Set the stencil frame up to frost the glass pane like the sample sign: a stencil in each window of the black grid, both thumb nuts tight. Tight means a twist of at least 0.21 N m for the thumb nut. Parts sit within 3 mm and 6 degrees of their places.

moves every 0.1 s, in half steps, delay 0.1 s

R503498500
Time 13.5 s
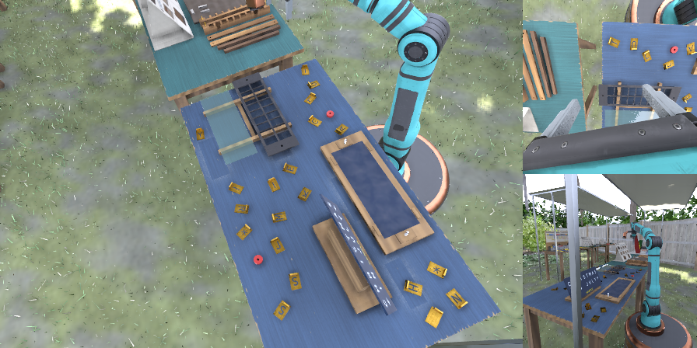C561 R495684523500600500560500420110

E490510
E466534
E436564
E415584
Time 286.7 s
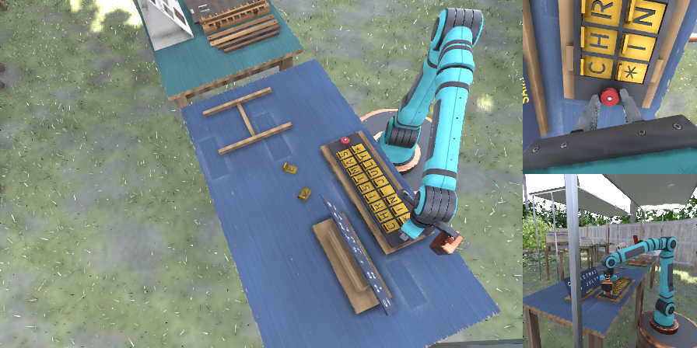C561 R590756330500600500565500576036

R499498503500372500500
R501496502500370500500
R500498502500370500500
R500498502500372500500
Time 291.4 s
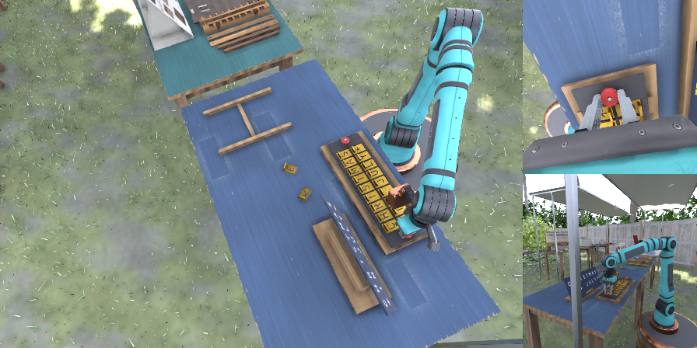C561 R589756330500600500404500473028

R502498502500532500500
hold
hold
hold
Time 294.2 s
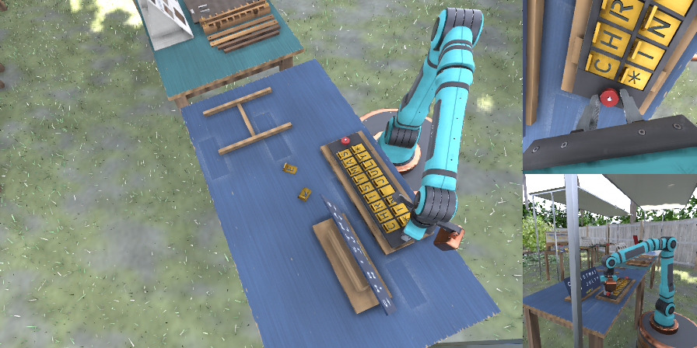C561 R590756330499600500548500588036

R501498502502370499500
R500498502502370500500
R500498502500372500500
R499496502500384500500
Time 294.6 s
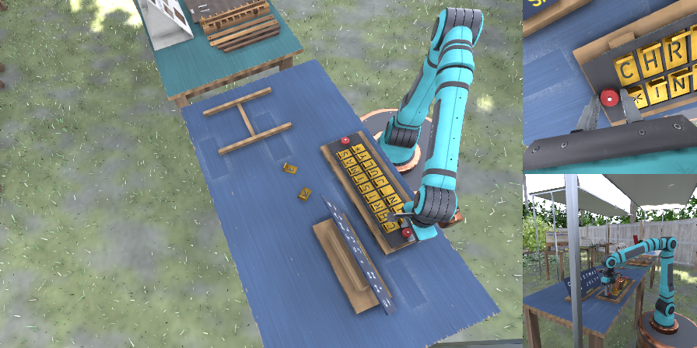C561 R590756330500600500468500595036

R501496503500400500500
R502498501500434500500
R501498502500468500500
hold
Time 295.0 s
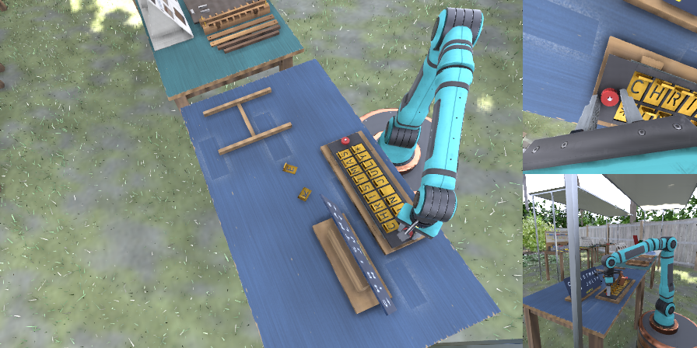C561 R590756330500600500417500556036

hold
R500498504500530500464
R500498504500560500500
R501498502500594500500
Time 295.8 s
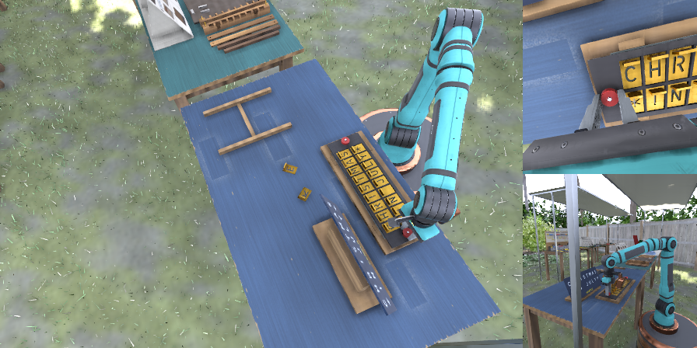C561 R590756330500600500471500596028

R502498504500628500500
R500498504500628500500
R501498504500628500500
R502498503500630500500
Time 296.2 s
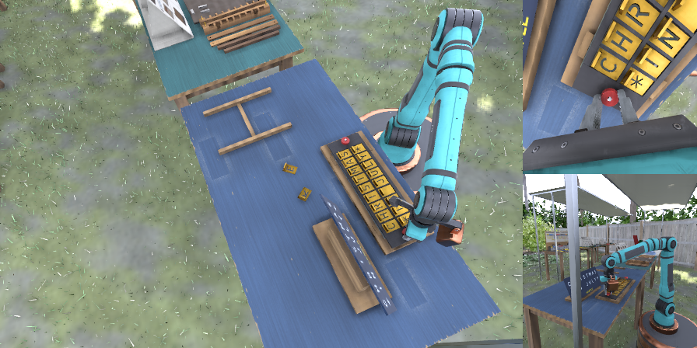C561 R590756330500600500551500586028

R501498504500630500500
R500498503498630499500
R501498503498628499500
R501498504500628500500
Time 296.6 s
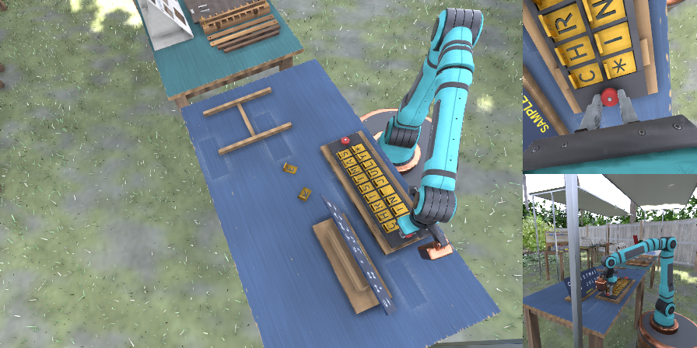C561 R590756330500600500598500521028

R502498504500628500500
R501498504500630500500
R502498504500630500500
R502498503500630500500
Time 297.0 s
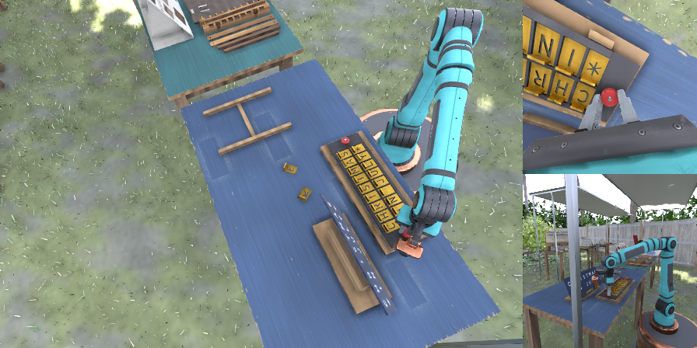C561 R590756330500600500582500442028

R502498504500628500500
R502498504500628500500
R501498503500628500500
R502498502500630500500
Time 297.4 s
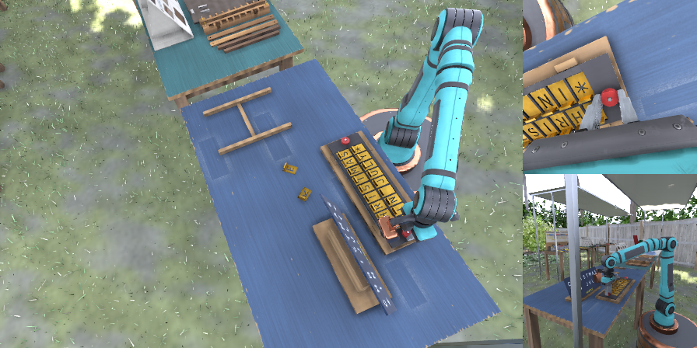C561 R589756330500600500513500401028

R502498504500630500500
R501498504500630500500
R502498504500628500500
R503498503500628500500
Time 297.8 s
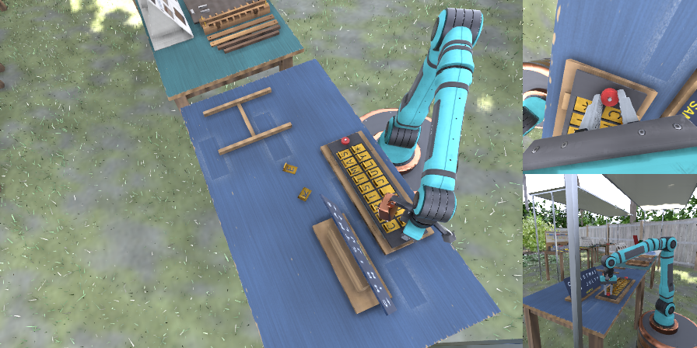C561 R590756330500600500435500424028

R500498503500616500500
R501498503500602500500
R501498502500566500500
R502498502500532500500
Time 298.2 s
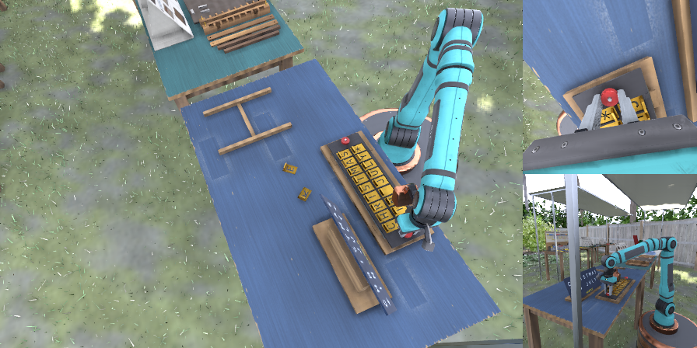C561 R590756330500600500401500488028

R502498502500508500500
hold
hold
R500498502500472500514
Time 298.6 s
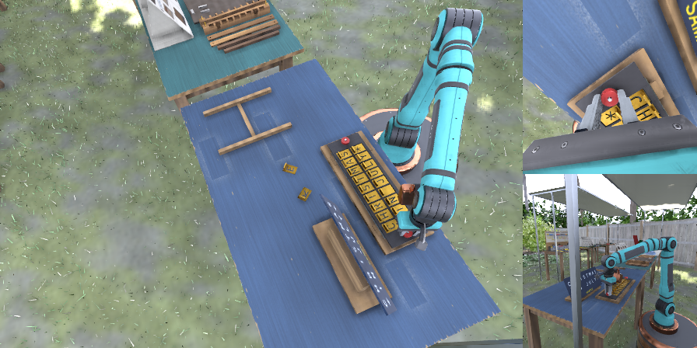C561 R590756330500600500400500503028

R500498502500440500508
R500496502500404500500
R501496504500384502500
R501496504499374502500
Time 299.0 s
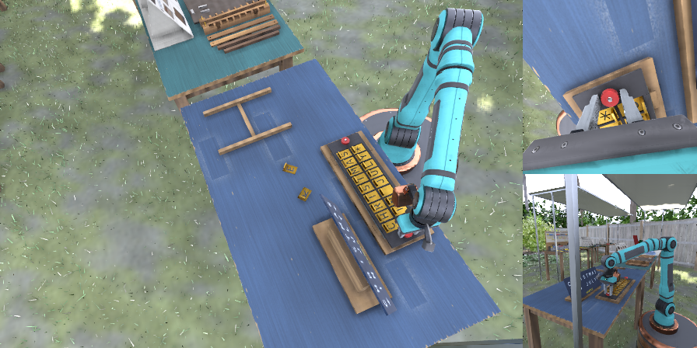C561 R590757330500600500404500472036

R501498503500372500500
R500498503500372500500
R501498502499370498500
R501496502497370499500
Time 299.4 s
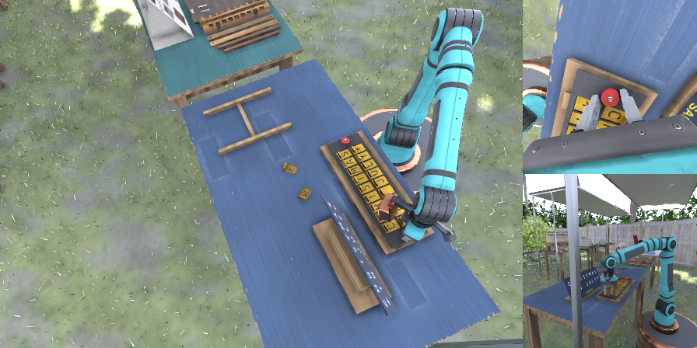C561 R590757330500600501455501411036

R501496502498370501500
R500498502500372500500
R499498504500372500500
R499498504500372500500
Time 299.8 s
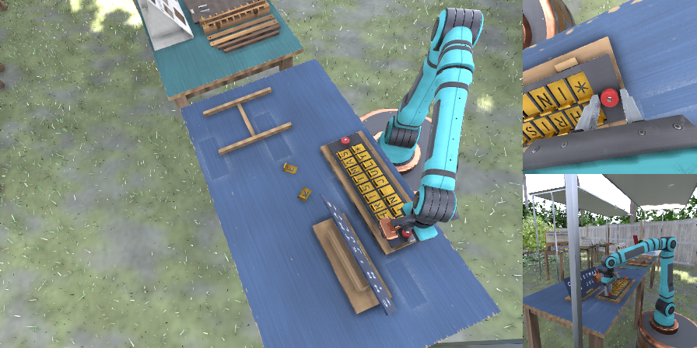C561 R590756330500600500535500406036

R501496503497372501500
R500496503497370500500
R501496502500370500500
R499498503500370500500
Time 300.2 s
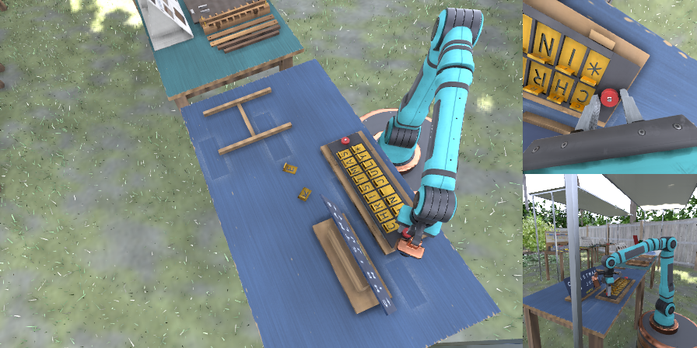C561 R590756330500600500593500462036

R500498502500372500500
R500498504500372500500
R501496504500372500500
R501498503500372500500
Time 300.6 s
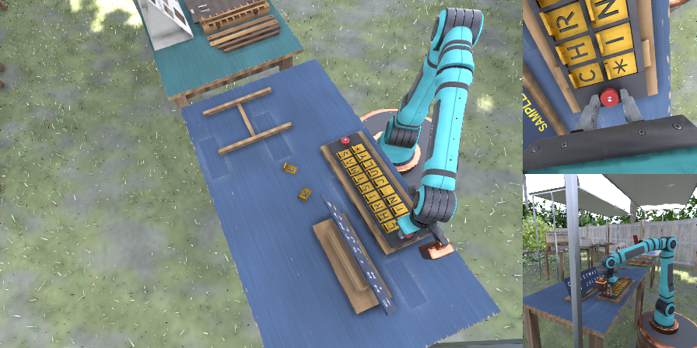C561 R590756330500600500590500543036

R500498503501372498500
R500498503502370499500
R501496502500370500500
R501496502500370500500
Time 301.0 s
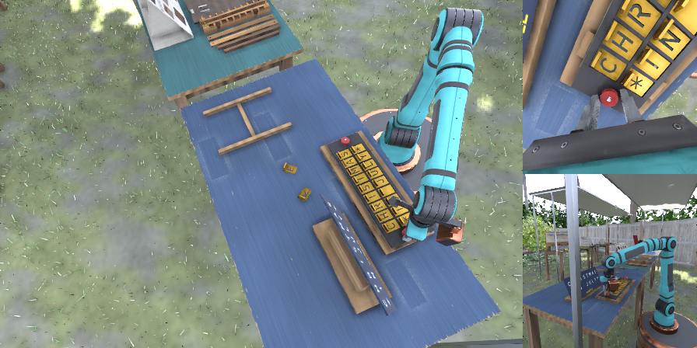C561 R590757330500600500530500596036

R500496502500372500500
R500498502500372500500
R499498502500384500500
R501498503500400500500
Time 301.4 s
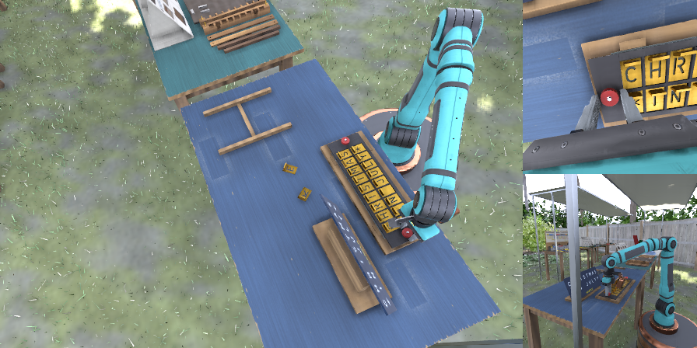C561 R590756330500600500450500586036

R500498503500434500500
R501498502500466500500
hold
hold
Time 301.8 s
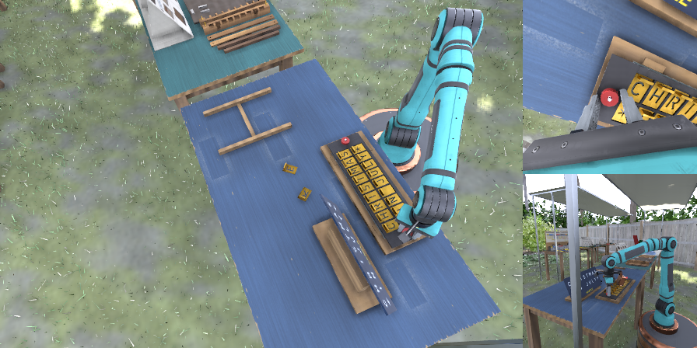C561 R590757330500600500415500553036

R499496503
hold
hold
R501498502500530500464
R501498502500560500500
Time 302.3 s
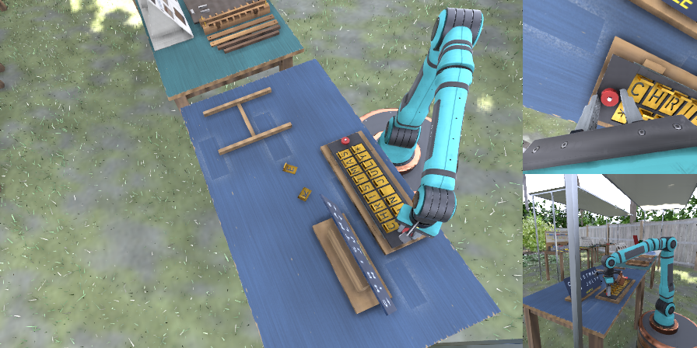C561 R590756330500600500415500553036

R501498502500594500500
R500498503500614500500
R500498503500626500500
R501498503500630500500
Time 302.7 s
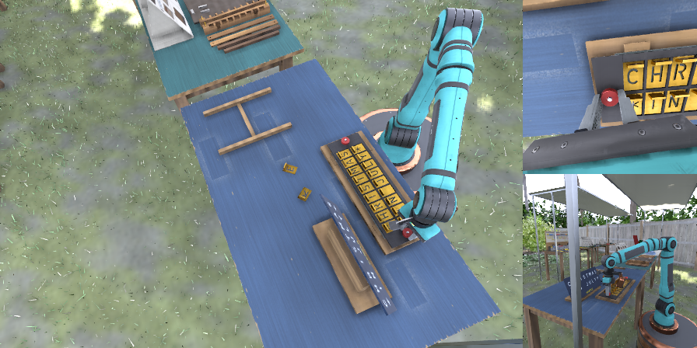C561 R590756330500600500461500592028

R501498503500630500500
R502498504500628500500
R500498504500628500500
R501498504500628500500
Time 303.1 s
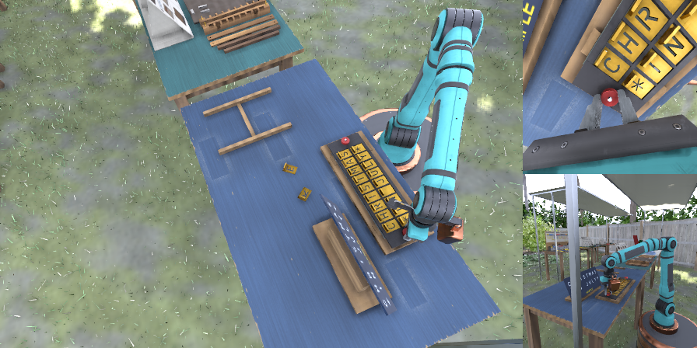C561 R590756330500600500541500591028

R500498504500630500500
R501498504500630500500
R500498503500630500500
R501498503500630500500
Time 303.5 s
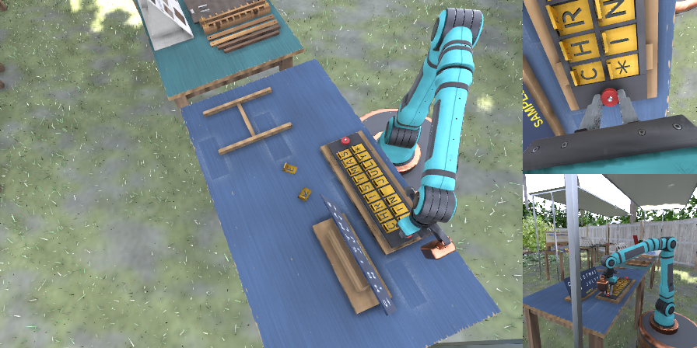C561 R590757330500600500595500531028

R501498504500628500500
R502498504500628500500
R501498504500628500500
R502498504500630500500
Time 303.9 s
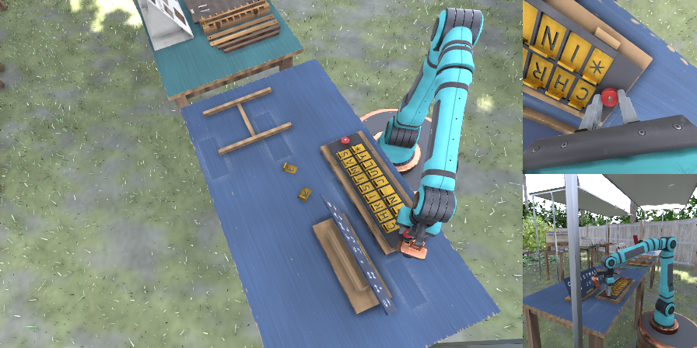C561 R590757330500600500587500452028

R502498503500630500500
R502498504500630500500
R502498504500630500500
R501498503500628500500
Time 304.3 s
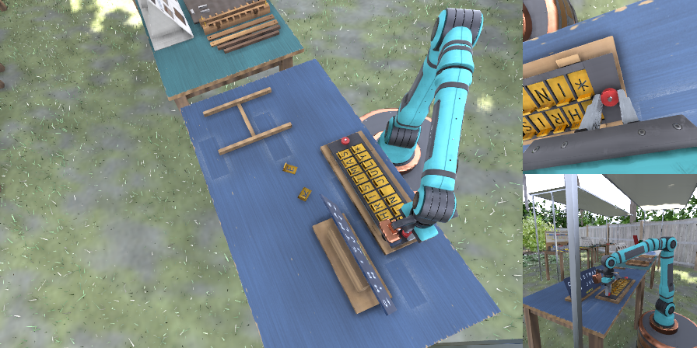C561 R589757330500600500523500403028

R502498502500628500500
R502498504500628500500
R501498504500630500500
R502498504500630500500
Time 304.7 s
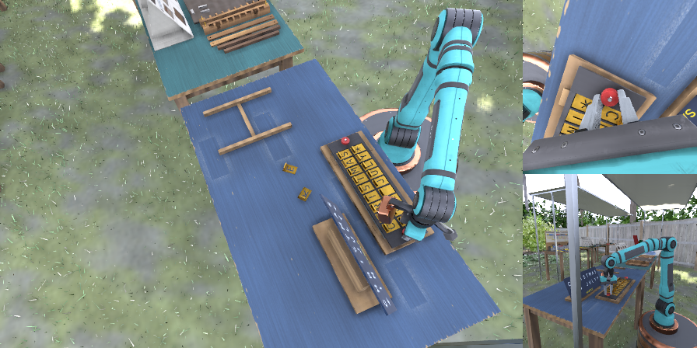C561 R590757330500600500444500417028

R503498503500628500500
R500498503500618500500
R501498503500602500500
R501498502500568500500
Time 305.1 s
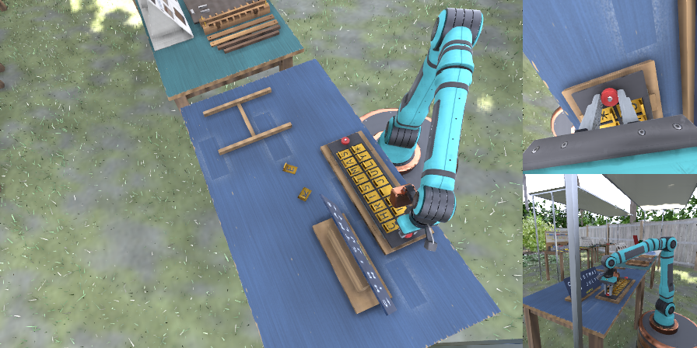C561 R590757330500600500402500481028

hold
hold
hold
R502498502500474500515
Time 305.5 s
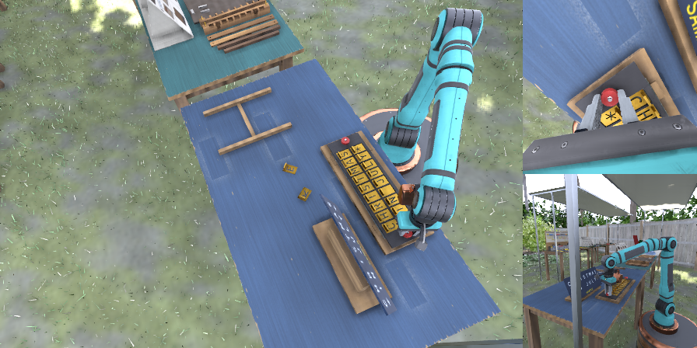C561 R590757330500600500400500503028

R502498502500444500508
R502498502500410500500
R500496504500392500500
R499496504499380502500
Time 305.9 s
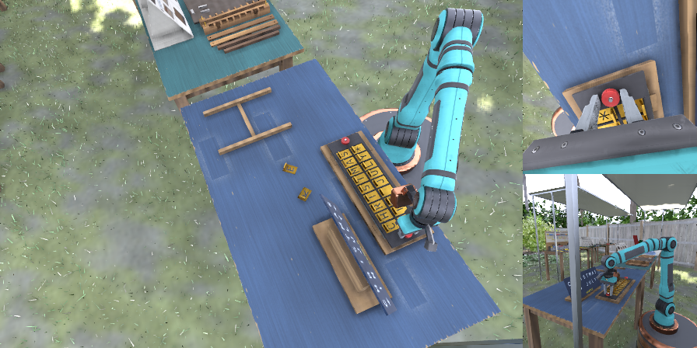C561 R590757330500600500406500465036

R499496502499378502500
R500498503500376500500
R500498503500376500500
R499498503499376498500
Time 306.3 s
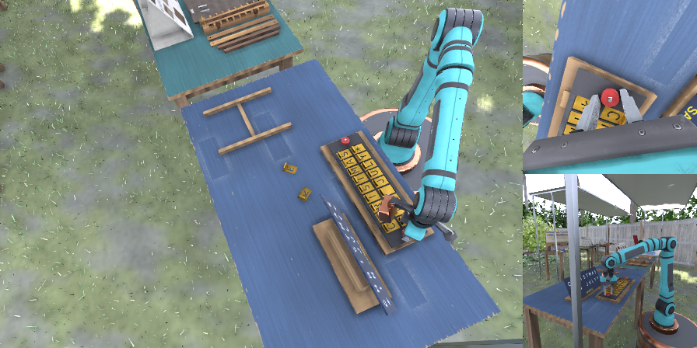C561 R590757330500600501458501409036

R501496502498376501500
R500496502498376500500
R502498502498376500500
R501498504500378500500
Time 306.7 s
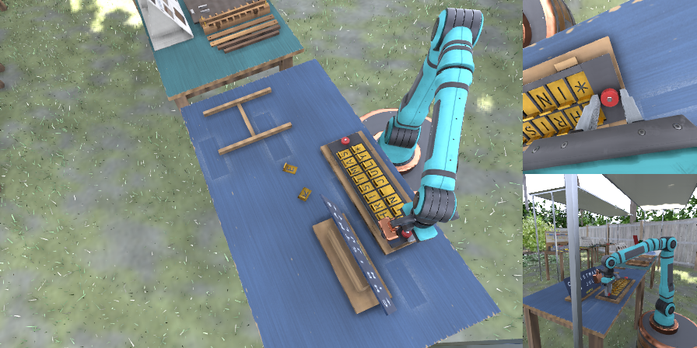C561 R590757330500600500536500407036

R501498503500378500500
R500496503500378500500
R500496503500376500500
R499498503500376500500
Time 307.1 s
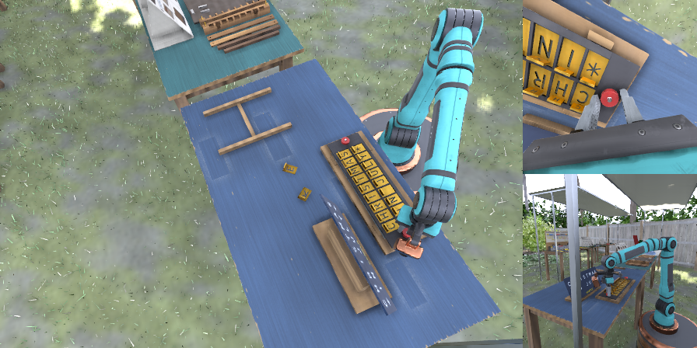C561 R590757330500600500591500459036

R501498502500378500500
R500498502500392498500
R500496502500412498500
R499496504498446500500
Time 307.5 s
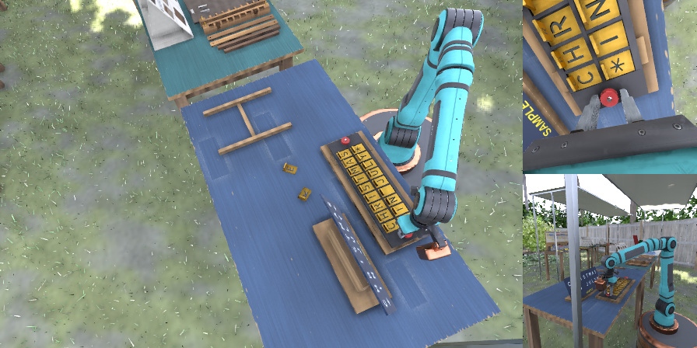C561 R590757330500600501595500532036

hold
hold
hold
hold
R501498503500526500464
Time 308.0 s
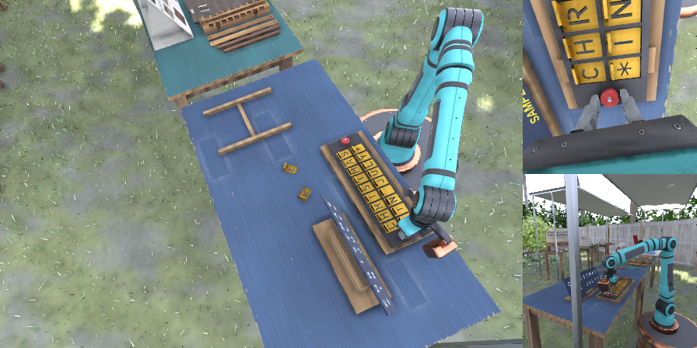C561 R590757330500600500588500547036

R501498503500556500500
R501498503500590500500
R501498503500610500500
R502498502500620500500
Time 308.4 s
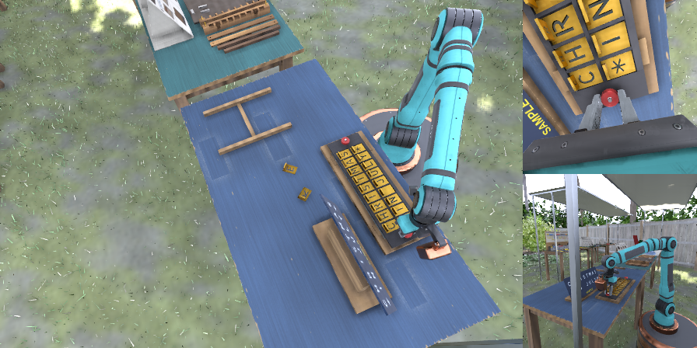C561 R590757330500600500598500519029

R502498502500624498500
R500498502500624498500
R501498502500624500500
R501498502500624500500
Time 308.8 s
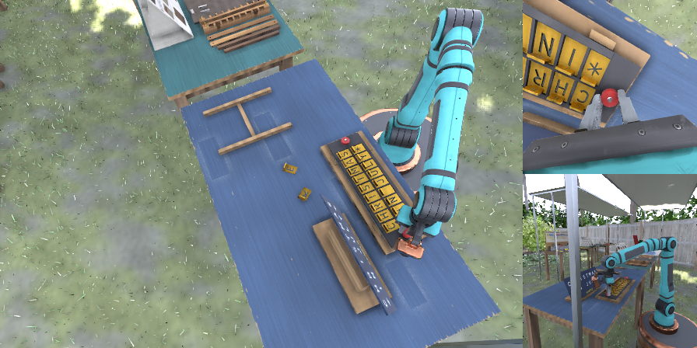C561 R590757330500600500583500445029

R500498503500622500500
R501498503500608500500
R501498503500592500500
R500498502500578500500
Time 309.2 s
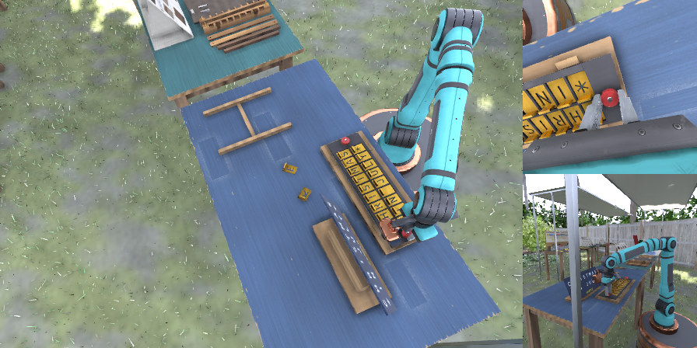C561 R590757330500600500521500402029

R500498502500568500500
R500498504500564500500
R501498504500562500500
R501498504500562500500
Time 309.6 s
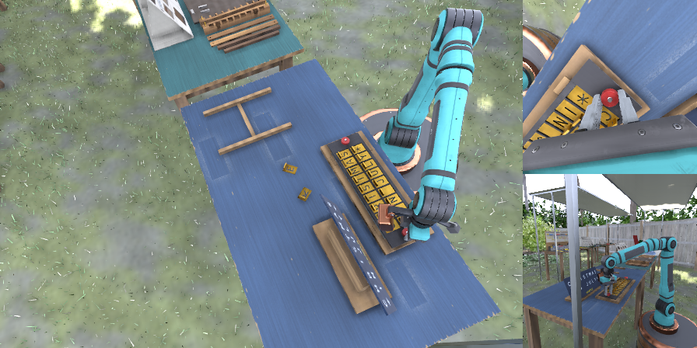C561 R590757330500600500475500403029

R501498504500562500500
R500498504500564500500
R500498504500560500500
R501498504500542500500
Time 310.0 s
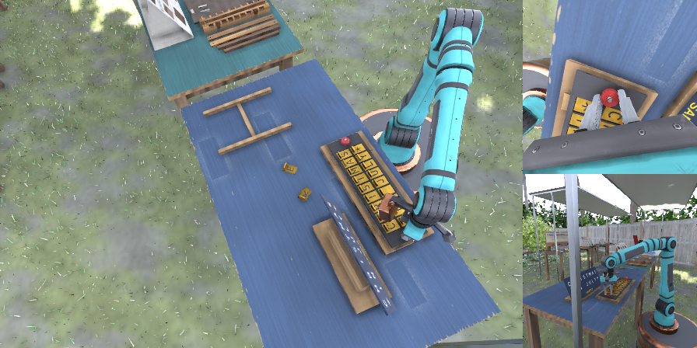C561 R590757330500600500440500420029

hold
R500498503500506500500
hold
hold
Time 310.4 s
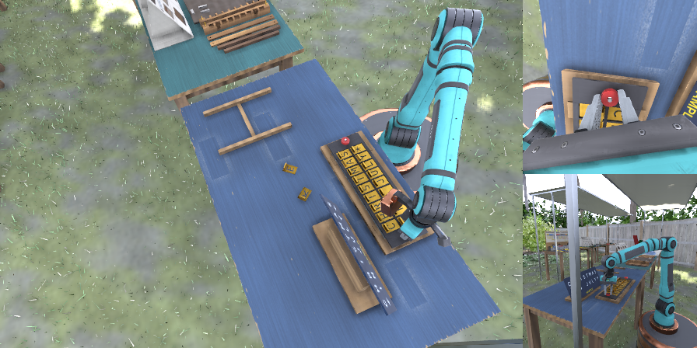C561 R590757330500600500427500432029

R500498503500520500500
R502498504500534500500
R502498504500532500500
hold
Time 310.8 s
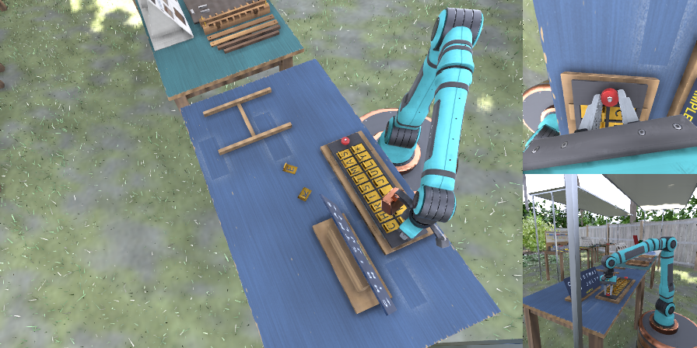C561 R590757330500600500420500440029

hold
hold
R501498503500500500500
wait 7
R501498503500500500515
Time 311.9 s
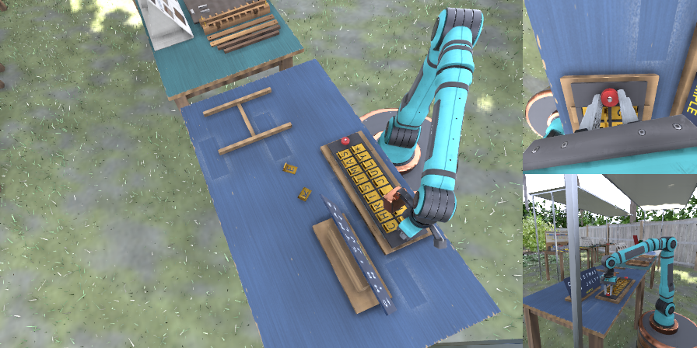C561 R590757330500600500417500445028

R501498503500500500514
hold
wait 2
R501488503500502500500
R501476503
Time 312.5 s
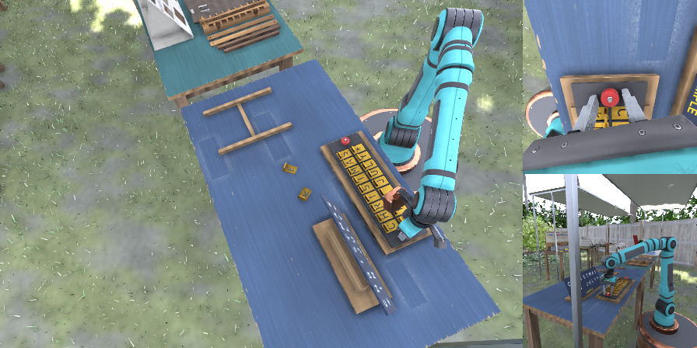C561 R590757330500600500417500445042

R499452504500502500500
R498426511500502500500
R490404527500504500500
R482396550500506500500
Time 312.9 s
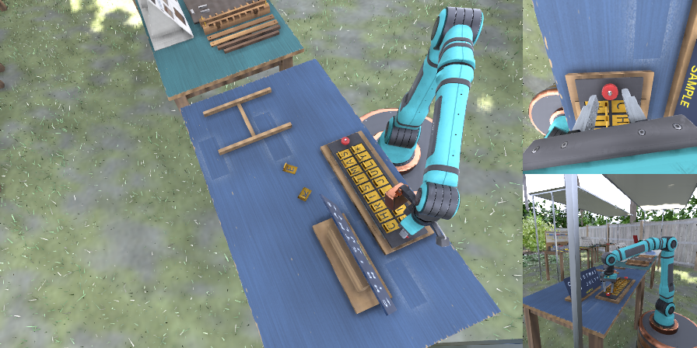C561 R589750330500600500416500446042

R472402574500508500500
R465416594500510500500
R459428603500512500500
R458434608500512500500
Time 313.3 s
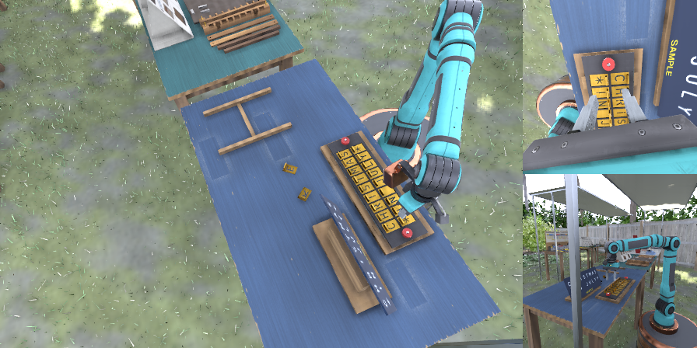C561 R585732342500600500413500450042

R459436607500512500500
R459436607500512500500
R459438603502512501500
R463442595502512501500
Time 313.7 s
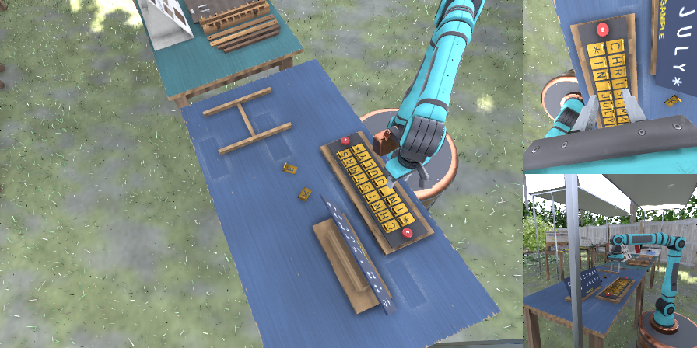C561 R577721361500600499410500457042

R470454576502510501500
R479468554
R488482530
R497492514
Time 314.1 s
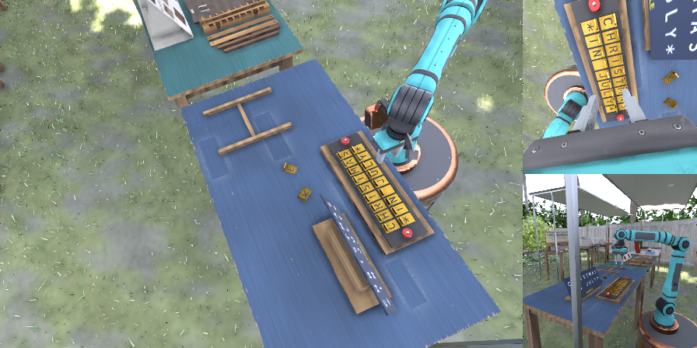C561 R571712376500600499407500462042

hold
hold
hold
hold
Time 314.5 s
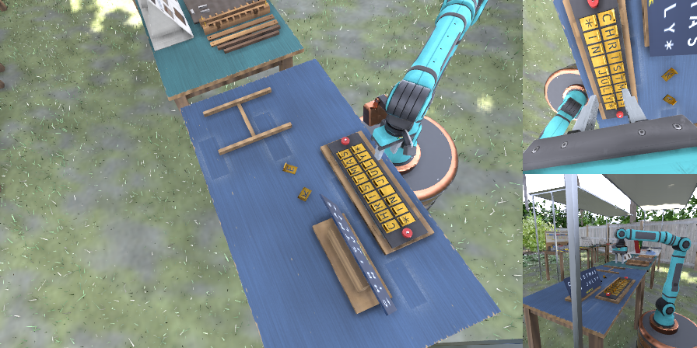C561 R571711377500600500407500462042

hold
hold
hold
hold
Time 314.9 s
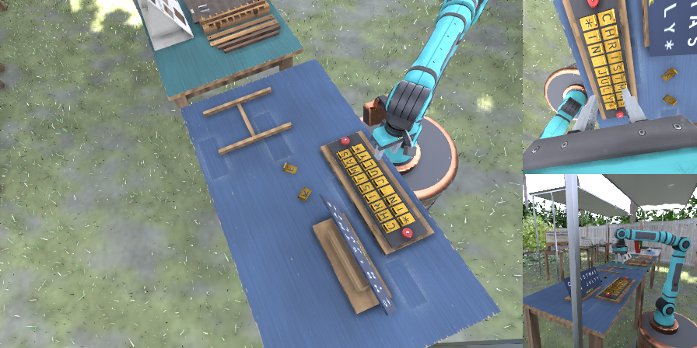C561 R571711377500600500407500462042

hold
hold
hold
hold
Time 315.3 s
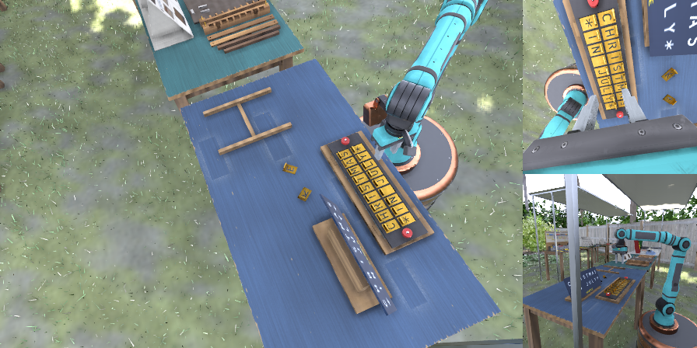C561 R571711377500600500407500462042

done
